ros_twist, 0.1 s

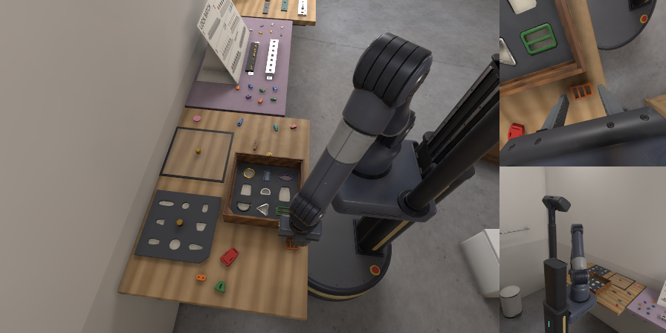R 278 280 37, 0 0 -100, -100 2 0, 54. Base. Camera 382 596 871, 6 -56 -83, -99 -12 1

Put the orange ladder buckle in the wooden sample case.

twist: {linear: {x: 0.012, y: 0.009, z: -0.085}, angular: {x: -0.01, y: 0.00, z: -0.09}}
gripper: {position: 0.054}
cmd_vel: {linear: {x: 0.000, y: 0.000}, angular: {z: 0.00}}
